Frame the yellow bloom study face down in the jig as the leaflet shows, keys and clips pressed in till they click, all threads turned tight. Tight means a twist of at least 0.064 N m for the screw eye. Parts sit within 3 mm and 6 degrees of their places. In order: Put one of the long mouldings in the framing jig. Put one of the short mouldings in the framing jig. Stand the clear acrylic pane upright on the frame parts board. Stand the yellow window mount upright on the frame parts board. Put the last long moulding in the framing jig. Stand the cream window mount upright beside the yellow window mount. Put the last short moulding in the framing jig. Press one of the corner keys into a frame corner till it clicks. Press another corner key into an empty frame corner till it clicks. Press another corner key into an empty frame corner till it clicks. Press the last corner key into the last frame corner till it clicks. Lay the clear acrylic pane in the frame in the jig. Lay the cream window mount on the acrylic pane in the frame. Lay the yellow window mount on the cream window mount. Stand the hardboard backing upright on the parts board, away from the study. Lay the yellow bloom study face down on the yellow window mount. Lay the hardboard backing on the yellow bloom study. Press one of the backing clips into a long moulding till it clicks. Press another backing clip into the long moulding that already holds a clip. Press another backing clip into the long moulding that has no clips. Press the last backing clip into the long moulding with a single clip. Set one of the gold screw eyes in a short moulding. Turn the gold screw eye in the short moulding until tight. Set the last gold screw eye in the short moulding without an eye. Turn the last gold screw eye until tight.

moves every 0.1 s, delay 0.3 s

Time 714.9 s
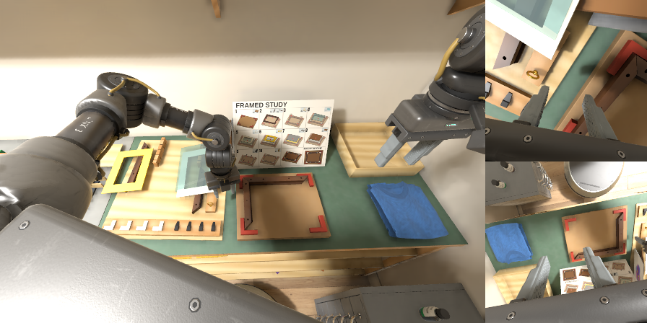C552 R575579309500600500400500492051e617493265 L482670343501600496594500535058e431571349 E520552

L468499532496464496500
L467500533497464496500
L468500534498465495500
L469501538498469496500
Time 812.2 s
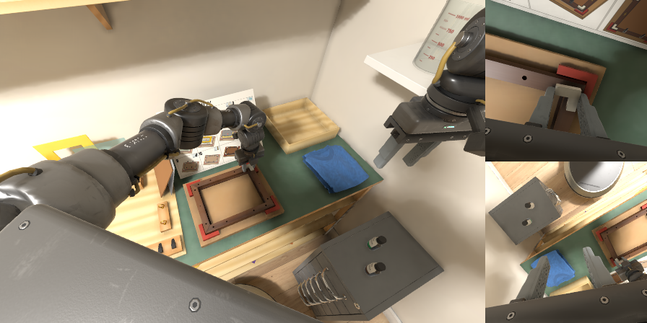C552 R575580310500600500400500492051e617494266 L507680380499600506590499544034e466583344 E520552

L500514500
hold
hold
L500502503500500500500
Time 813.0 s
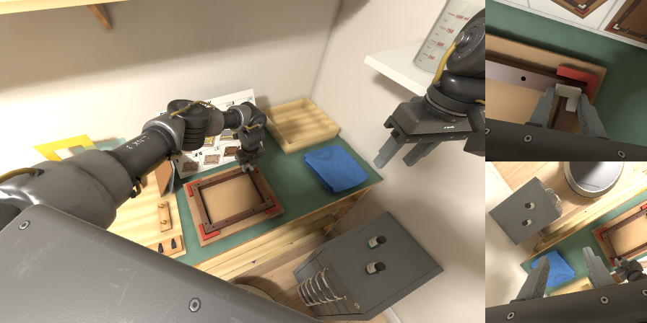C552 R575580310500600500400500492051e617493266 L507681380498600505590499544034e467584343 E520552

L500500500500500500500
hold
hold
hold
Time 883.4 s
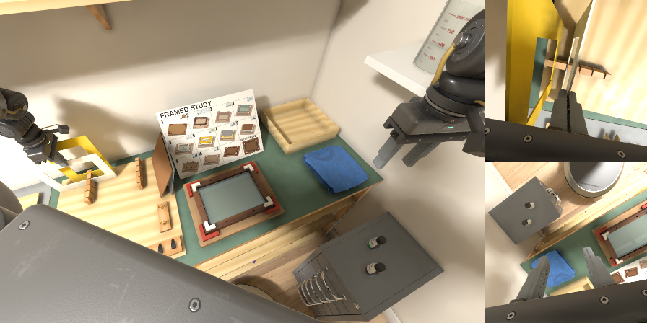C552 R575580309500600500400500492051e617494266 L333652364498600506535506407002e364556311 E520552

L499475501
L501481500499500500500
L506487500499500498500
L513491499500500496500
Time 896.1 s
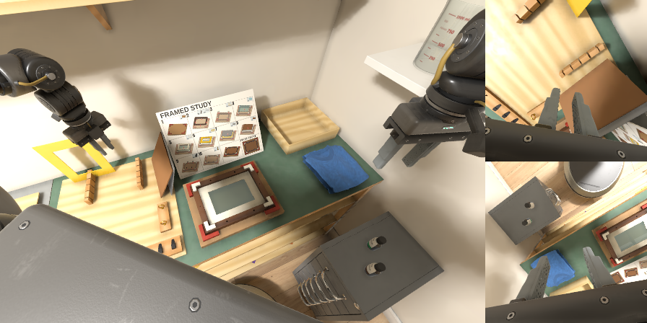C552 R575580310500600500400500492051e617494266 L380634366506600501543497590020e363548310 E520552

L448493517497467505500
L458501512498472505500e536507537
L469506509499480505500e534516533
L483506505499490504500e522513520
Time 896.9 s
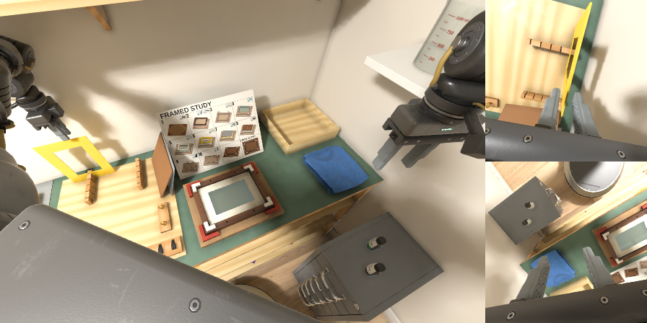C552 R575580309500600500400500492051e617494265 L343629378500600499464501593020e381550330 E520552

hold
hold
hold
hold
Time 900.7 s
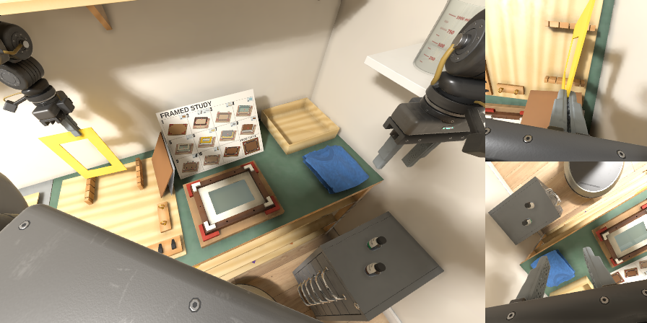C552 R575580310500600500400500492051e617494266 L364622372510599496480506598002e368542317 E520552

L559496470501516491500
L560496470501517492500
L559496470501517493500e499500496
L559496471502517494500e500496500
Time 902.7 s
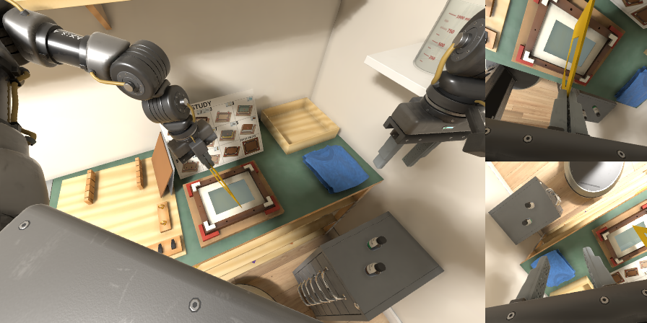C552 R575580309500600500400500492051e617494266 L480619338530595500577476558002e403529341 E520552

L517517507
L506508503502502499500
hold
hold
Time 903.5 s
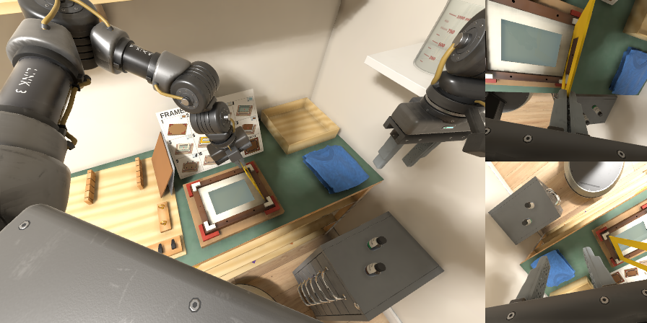C552 R575580310500600500400500492051e617494266 L500628346532594510586466538002e424535349 E520552

L499505500
L499505500
L500503501
L500502502
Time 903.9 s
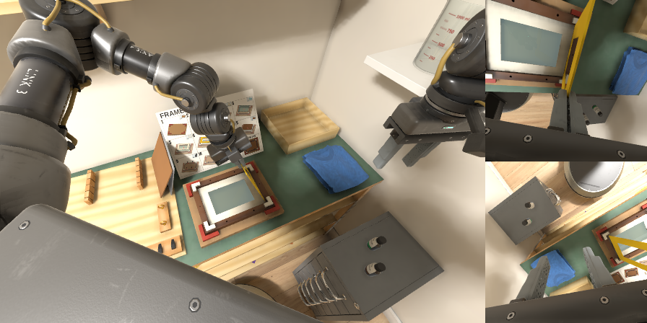C552 R575580309500600500400500492051e617494266 L500629345533594510586466538002e424536349 E520552

L501501501501500501500
L501502498502499501500
L502502496503499501500
L502503496503499501500
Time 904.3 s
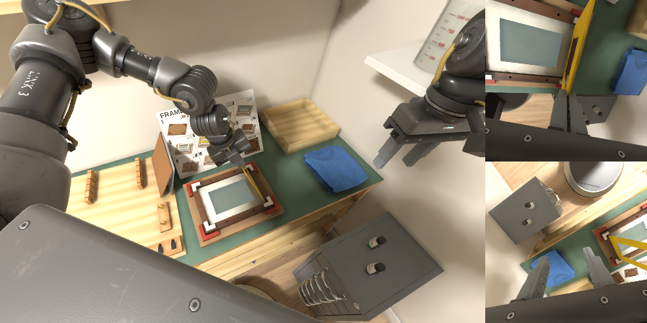C552 R575580309500600500400500492051e617494266 L500631346533594509586466538002e423537349 E520552

L503503497
L502503498
L502503499501500500500
L501504499
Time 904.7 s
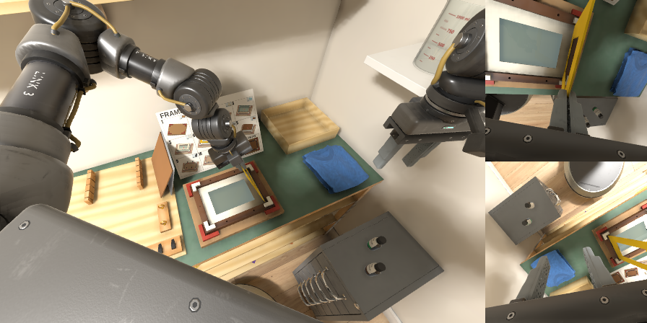C552 R575580310500600500400500492051e617494266 L501632345532594512586466538002e426537349 E520552

L501504499
L500505500
L500505500
L500507500
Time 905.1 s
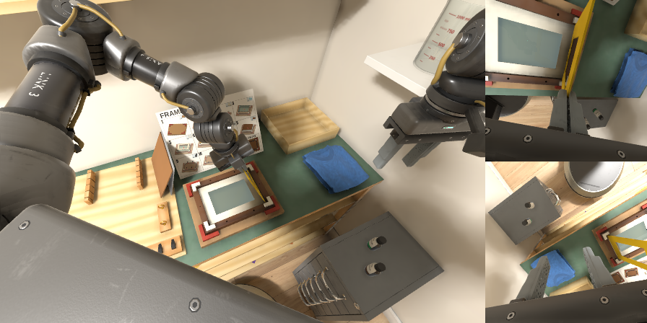C552 R575580309500600500400500492051e617494266 L502633344531594514586466538002e428538350 E520552

L500499501
L500499501
hold
hold
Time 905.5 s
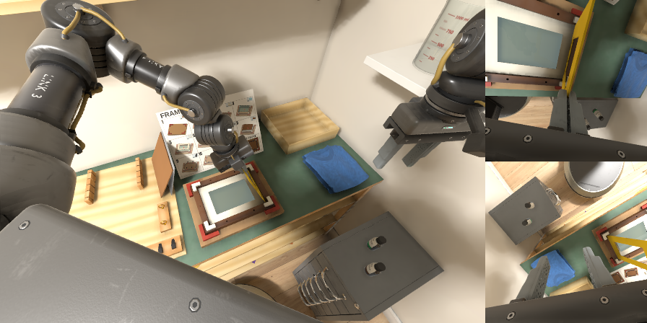C552 R575580310500600500400500492051e617494266 L502634345532594514586465538002e428539351 E520552

hold
hold
L500500500500500500540
L500500500500500500540
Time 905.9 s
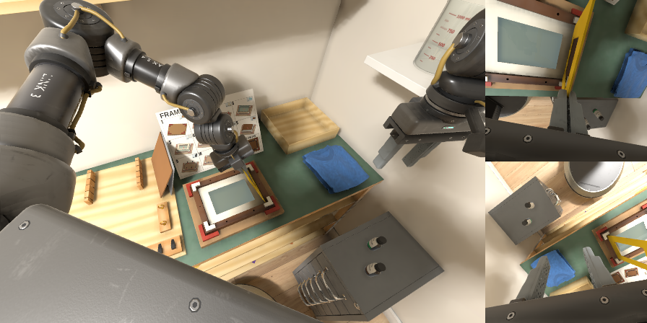C552 R575580309500600500400500492051e617494266 L502634344531594514586466538002e428539350 E520552

L500500500500500500540
L500500500500500500540
L500500500500500500528
hold
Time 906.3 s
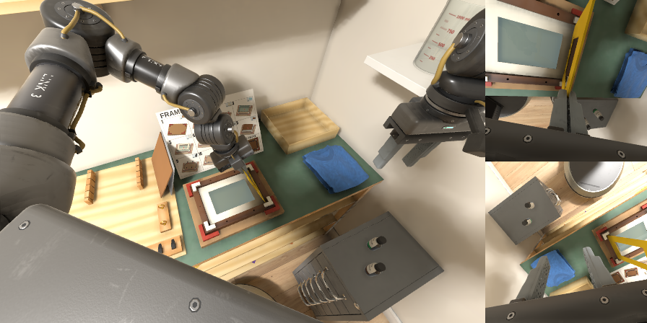C552 R575580309500600500400500492051e617494266 L502634344531594514586466538003e428539350 E520552

hold
hold
L499501499
L495503497
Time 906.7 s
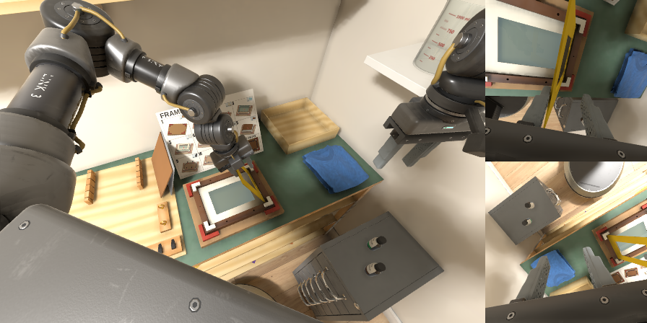C552 R575580309500600500400500492051e617494266 L502634344531594514586466538045e428539350 E520552

L488508494
L480513491
L475518489
L473521488
L474524488
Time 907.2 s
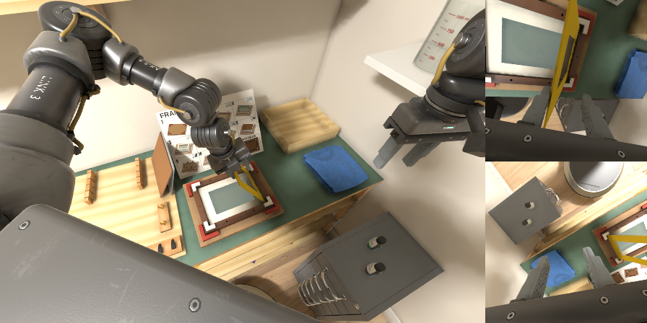C552 R575580309500600500400500492051e617494266 L499636343531594514586466538045e426540350 E520552

L475525489
L477527489e479521494
L478529490
L480530491
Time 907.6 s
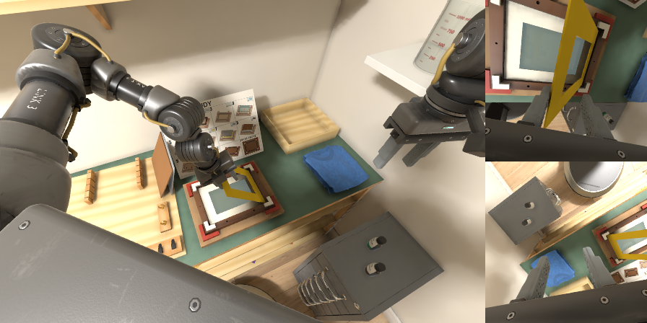C552 R575580309500600500400500492051e617494266 L488645338531594514586466538045e417548348 E520552

L481532492
L485532493e480532488
L487533494e482534486
L489531495e486528488
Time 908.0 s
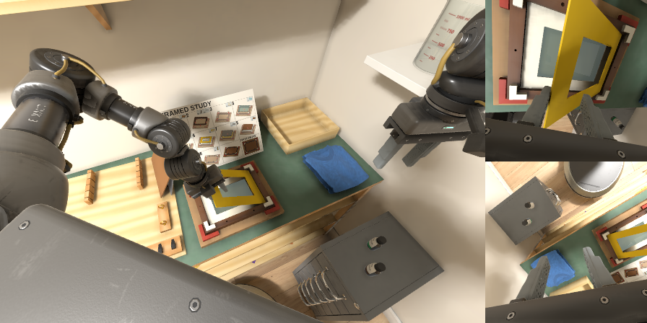C552 R575580309500600500400500492051e617494266 L480657334531594514586466538045e408558345 E520552

L491529496e492522491
L494524497e495518493
L495518497
L495513498
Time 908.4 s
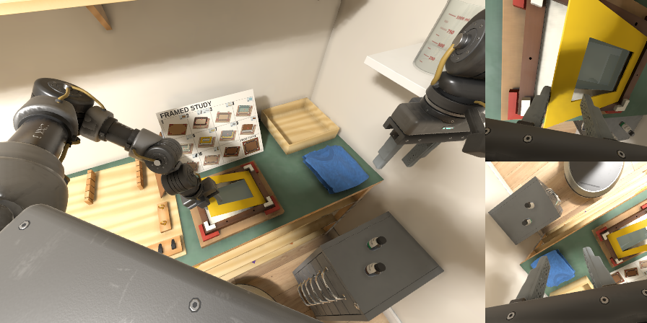C552 R575580309500600500400500492051e617494266 L474670332531594514586466538045e401570341 E520552

L494507498
L494504497
L493501497
L494500497
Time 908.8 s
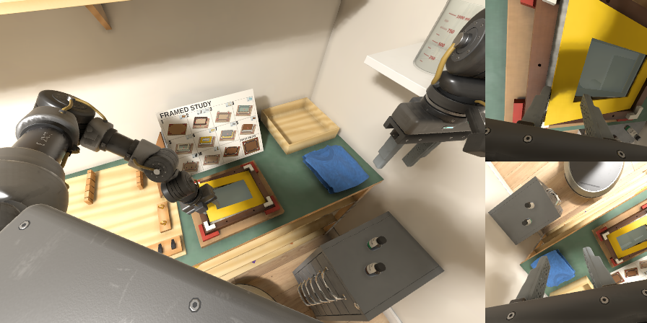C552 R575580309500600500400500492051e617494266 L472677331531594514586466538045e399576338 E520552

hold
hold
hold
hold
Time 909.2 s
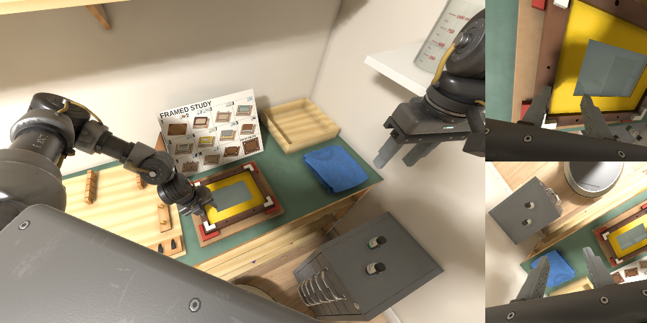C552 R575580309500600500400500492051e617494266 L470678330531594514586466538045e397576336 E520552

L500496500
L497492501501500501500
L489489504505502505500
L480489507510504509500
L469493512517506515500e496501498
L463497515520507517500e495506495
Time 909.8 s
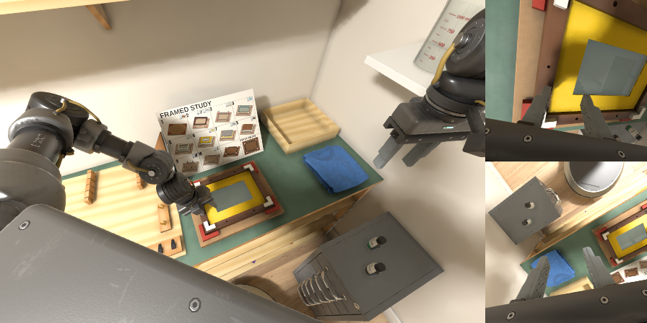C552 R575580309500600500400500492051e617494266 L469676330531594514586466537045e396575336 E520552

L473499510515505513500e492514492
Le489518488
Le487521485
L500500501e487520483
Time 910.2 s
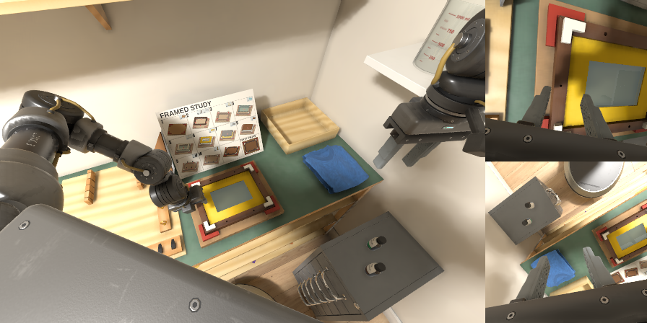C552 R575580310500600500400500492051e617494266 L458673334516594531594475525045e394575336 E520552

Le487520483
Le489520483
Le491521482
Le492520483
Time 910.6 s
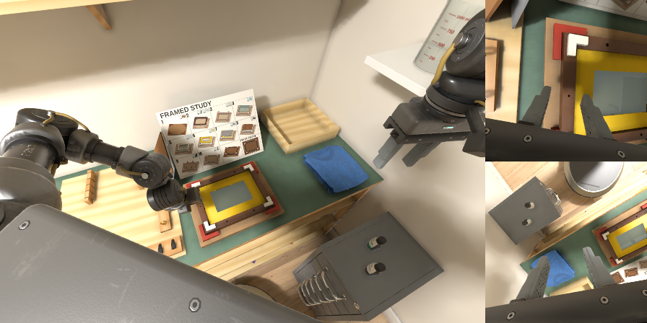C552 R575580309500600500400500492051e617494266 L455673335512592536595479522045e389582330 E520552

Le493520483
Le494520483
Le496521482
Le497522481
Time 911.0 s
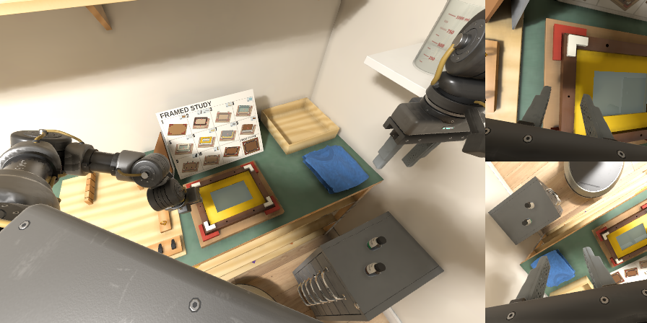C552 R575580309500600500400500492051e617494266 L455673335512592536595479522045e386590323 E520552

Le499522481
Le500523481
Le502523481
Le504524480
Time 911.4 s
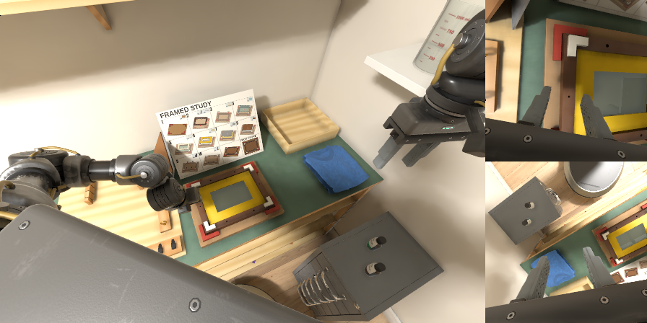C552 R575580309500600500400500492051e617494266 L455673335512592536595479522045e384599316 E520552

Le506525479
L498500501501501501471e507523480
L484500506508504508500e499507490
L469499512517507517500e486493494
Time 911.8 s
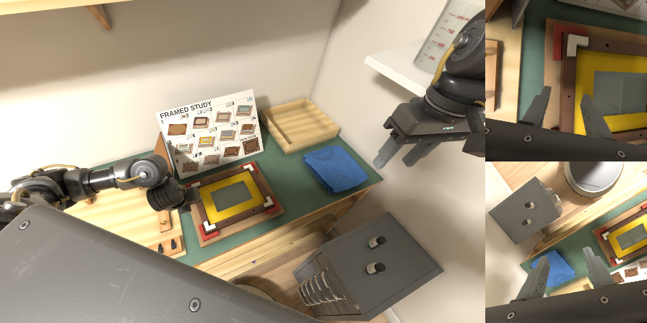C552 R575580309500600500400500492051e617494266 L455673335512592536595479522045e385608308 E520552

L462497515521508522500e484489493
L464497513519506523500e489486503
L467496512517504524500e496495501
L468494511516502527500e501507491
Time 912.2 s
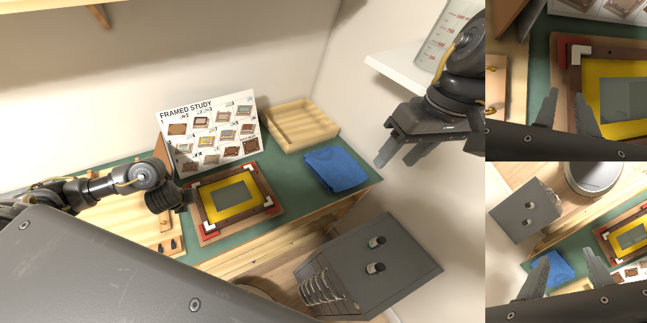C552 R575580309500600500400500492051e617494266 L449673338505589546598487515018e384611302 E520552

L470495509513500529500e506517486
L471496507512498529500
L475501508510497524500
L482509509507498517500
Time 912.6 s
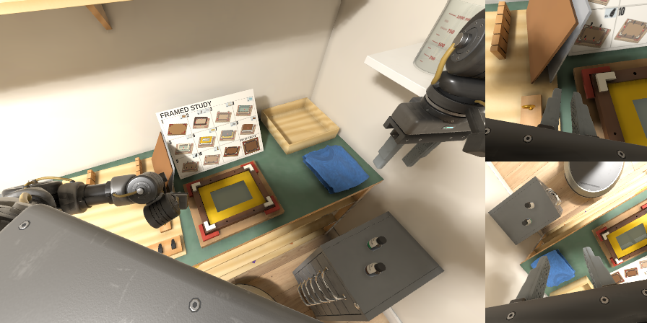C552 R575580309500600500400500492051e617494266 L435671343480572566598519509016e381610301 E520552

L489511509504498509500
hold
hold
L500500499
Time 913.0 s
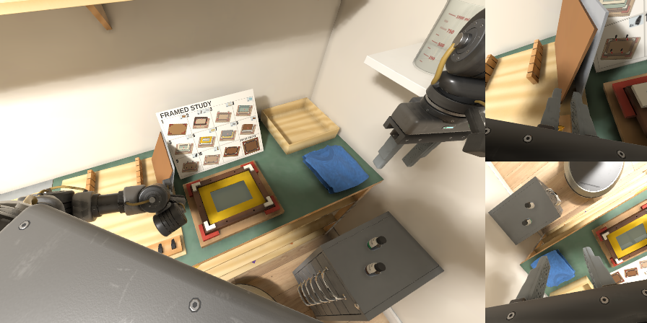C552 R575580310500600500400500492051e617494266 L425672347457552574586548516016e386615300 E520552

hold
hold
L500501502
L499501503500501501500
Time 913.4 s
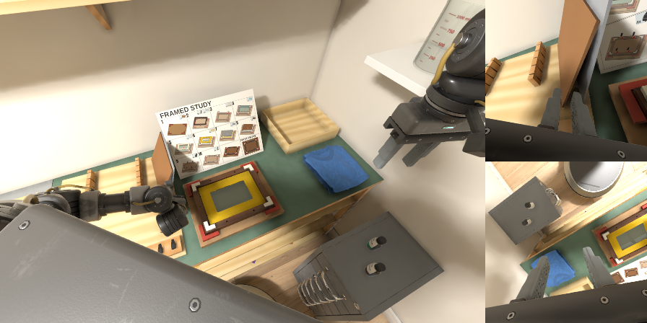C552 R575580309500600500400500492051e617494266 L424673348455550574585550517016e387616301 E520552

L498502506
L498502509
L498501512
L497501512
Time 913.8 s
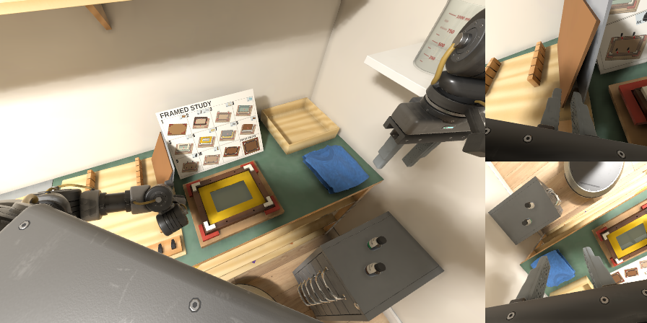C552 R575580309500600500400500492051e617494266 L424674348455550574585551517016e388615301 E520552

L496501513e502490514
L497502512e502489515
L498501508
hold
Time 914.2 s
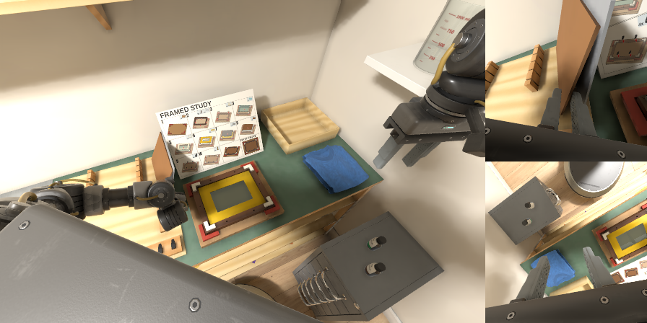C552 R575580309500600500400500492051e617494266 L423674353455550574584551517016e389614305 E520552

hold
L500499500500500500497
L500500500
L500500500
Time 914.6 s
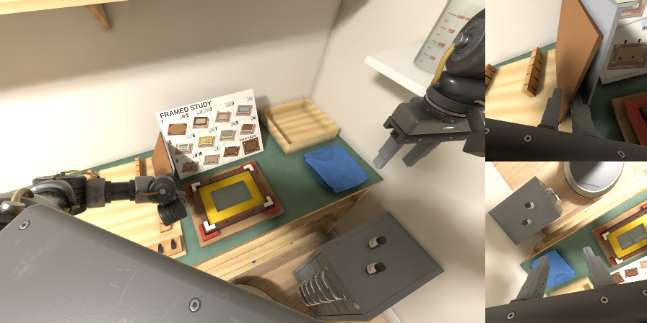C552 R575580309500600500400500492051e617494266 L422675356455550574584551517016e389611309 E520552

L500500500500500500497
L500500500500500500497
hold
L500500499500500500497
hold
